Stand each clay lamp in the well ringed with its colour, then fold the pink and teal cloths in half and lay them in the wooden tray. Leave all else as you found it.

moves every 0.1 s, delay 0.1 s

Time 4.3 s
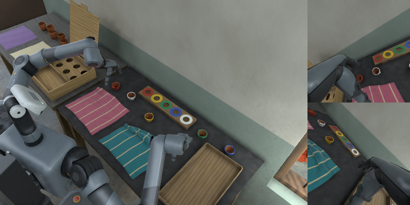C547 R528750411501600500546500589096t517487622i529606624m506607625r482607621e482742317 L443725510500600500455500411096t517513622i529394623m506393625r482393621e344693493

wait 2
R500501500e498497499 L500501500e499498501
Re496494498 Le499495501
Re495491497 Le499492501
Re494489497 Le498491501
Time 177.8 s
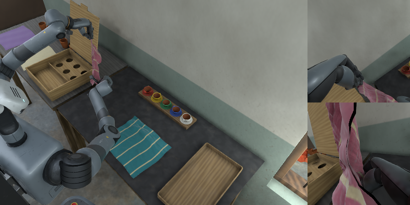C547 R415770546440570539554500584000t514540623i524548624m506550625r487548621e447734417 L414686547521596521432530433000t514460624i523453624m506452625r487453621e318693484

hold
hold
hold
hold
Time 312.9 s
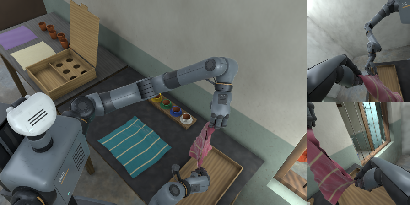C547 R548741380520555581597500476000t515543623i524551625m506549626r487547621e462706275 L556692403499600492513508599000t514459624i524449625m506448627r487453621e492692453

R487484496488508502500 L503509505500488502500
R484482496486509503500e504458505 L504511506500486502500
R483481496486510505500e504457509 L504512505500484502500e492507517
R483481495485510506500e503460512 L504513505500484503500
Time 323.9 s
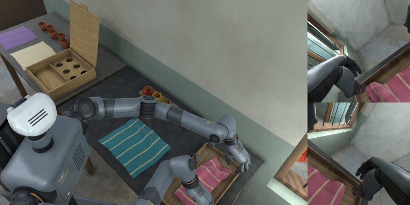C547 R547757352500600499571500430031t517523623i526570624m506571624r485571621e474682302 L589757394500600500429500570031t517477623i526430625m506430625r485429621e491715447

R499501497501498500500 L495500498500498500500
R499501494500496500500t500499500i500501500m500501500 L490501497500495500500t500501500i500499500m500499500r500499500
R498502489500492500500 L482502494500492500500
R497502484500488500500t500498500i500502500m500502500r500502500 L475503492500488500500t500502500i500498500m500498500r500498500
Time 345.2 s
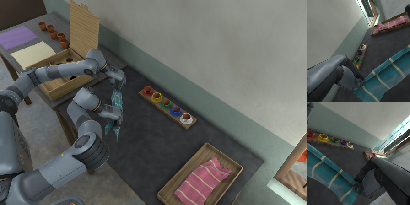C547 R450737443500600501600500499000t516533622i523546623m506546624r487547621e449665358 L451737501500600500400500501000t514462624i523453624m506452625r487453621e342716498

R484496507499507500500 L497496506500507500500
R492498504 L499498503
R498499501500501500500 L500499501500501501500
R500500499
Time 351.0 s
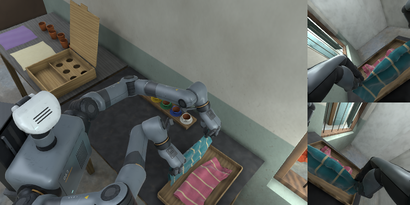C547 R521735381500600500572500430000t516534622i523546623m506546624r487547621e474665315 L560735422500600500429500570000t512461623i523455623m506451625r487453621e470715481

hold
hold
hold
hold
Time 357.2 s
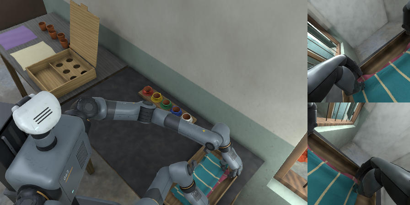C547 R547773356500600500571500430018t516529624i525564625m506564625r486564621e479687306 L586774396500600501429499571018t517471623i525436625m506436624r486436621e489726448

R503478495496500496500t500494500i501505500m500506500r499506500e498485500 L503478495t500506500i501494500m500493500r499493500
R498469497499500499500t500489500i501511500m500512500r499511500e496479495 L498469498t500512500i501488500m500488500r499489500
R491463500501500501500t500484500i501516500m500516500r499515500e494476490 L491462500501500501500t500516500i502484500m500484500r499488500
R483460502502500502500t500483500i502517500m500517500r499516500e492475487 L482459502502500502500t500517500i502483500m500483500r499486500
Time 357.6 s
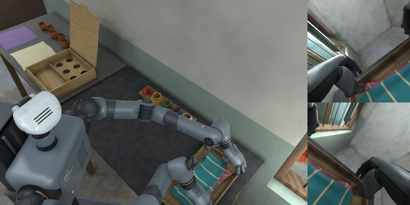C547 R547762354504600496571495430034t516522624i526572625m506572625r485572621e478681306 L587763394504600496429506571034t517478623i526428625m506428624r485428621e488726451

R477463504502500503500r499512500e491476487 L477461504502500503500i501489500m500489500r499487500
R475469504502500503500e491480488 L474468505502500503500m500494500r499491500
R479476504 L478476504502500502500
R485484502501501502500 L484485502r500499500
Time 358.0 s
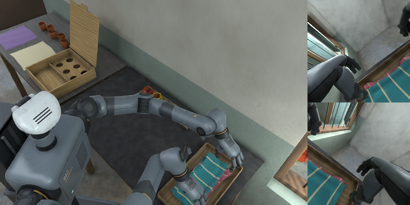C547 R537747356501600499571499430062t516508624i527586625m506586625r484586621e474671300 L577747396502600499429502571062t517492623i527414625m506414625r484414621e487721458

R492491501 L491492501501500502500
hold
L500499500
R500500500
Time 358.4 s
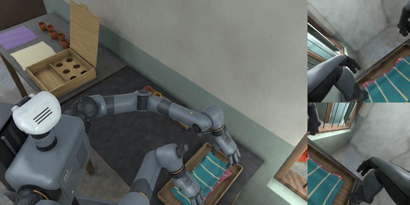C547 R534744356500600500571500429062t516508624i527586625m506586625r484586621e472668298 L573744396500600500429500570062t517493623i527414625m506414625r484414621e486720461

hold
hold
L501508505502500502500
L502518511505500505500
L502530518507500508500
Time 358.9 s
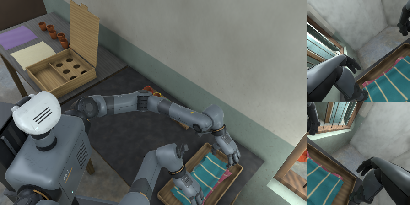C547 R534744356500600500571500429062t516508624i527586625m506586625r484586621e472668299 L573745397499600502429498571062t517493623i527414625m506414625r484414621e486720461

L503537523509500510500
L504538522510500510500e506497490
L505534517509500508500
L507528506505500504500
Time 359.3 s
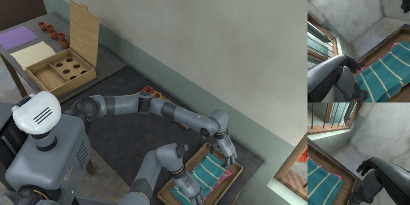C547 R534744357500600500571500429062t516508624i527586625m506586625r484586621e472668299 L574760407485598514431479569062t517493623i527414625m506414625r484414621e488720457

L508521497502500502500
L508516493
L507514493
L504510495
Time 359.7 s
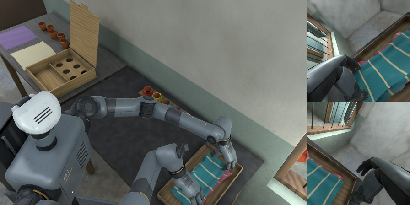C547 R534744356500600500571500429062t516508624i527586625m506586625r484586621e472668299 L577770407480596519432472568062t517493623i527414625m506414625r484414621e490720451

L501506498
hold
L500501500
hold
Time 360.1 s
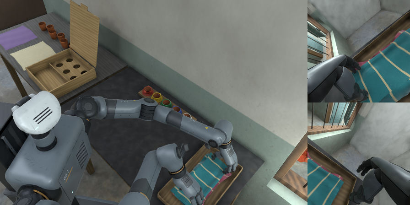C547 R534744356500600500571500429062t516508624i527586625m506586625r484586621e472668299 L579773406480596519432473568062t517493623i527414625m506414625r484414621e491721448

hold
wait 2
L499501501
L499502501
L500502500
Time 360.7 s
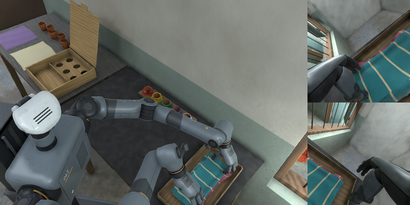C547 R534744356500600500571500429062t516508624i527586625m506586625r484586621e472668299 L579774406480596519432473568062t517493623i527414625m506414625r484414621e491721448

L500501500
hold
hold
L500495500 B500500500
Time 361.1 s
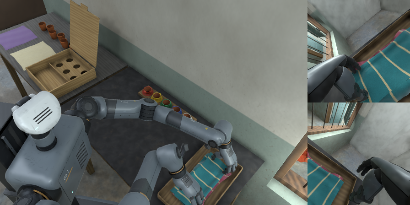C547 R534744356500600500571500429062t516508624i527586625m506586625r484586621e472668299 L579774406480596519432473568062t517493623i527414625m506414625r484414621e491722448

L499489500
L499480500500500499500
L500473500
L500465500497500497500
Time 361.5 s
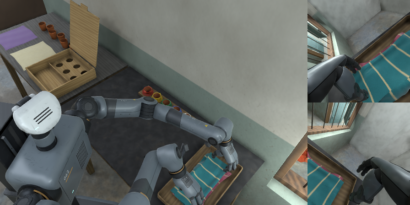C547 R534744356500600500571500429062t516508624i527586625m506586625r484586621e473668299 L579768406481596519432473568062t517493623i527414625m506414625r484414621e491720450

L499460499494500495500
L499458500492500493500
L499459500491500491500
L500468500493500492500
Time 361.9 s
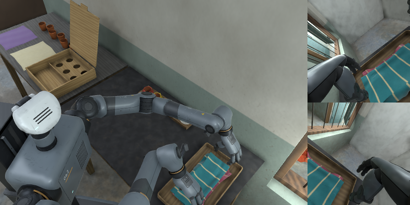C547 R534744356500600500571500429062t516508624i527586625m506586625r484586621e472668299 L579751406490599510430486570062t517493623i527414625m506414625r484414621e490717455

L500480500495500495500
R500500500 L500491500
hold
hold
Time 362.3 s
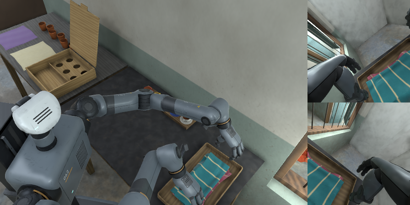C547 R534744357500600500571500429062t516508624i527586625m506586625r484586621e472668299 L579743405496600504429495570062t517493623i527414625m506414625r484414621e487717460

hold
hold
hold
hold
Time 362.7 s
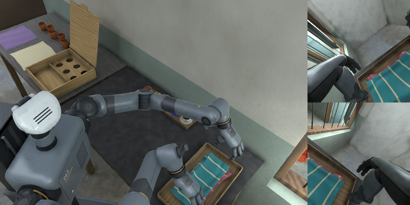C547 R534744357500600500571500429062t516508624i527586625m506586625r484586621e473668299 L579743405496600504429495570062t517493623i527414625m506414625r484414621e488716459

hold
hold
hold
hold
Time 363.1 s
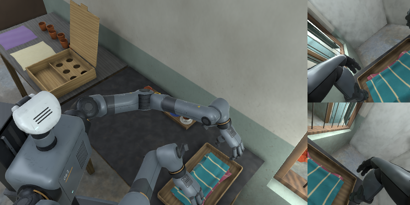C547 R534744357500600500571500429062t516508624i527586625m506586625r484586621e473668299 L579743405496600504429495570062t517493623i527414625m506414625r484414621e488716459

done
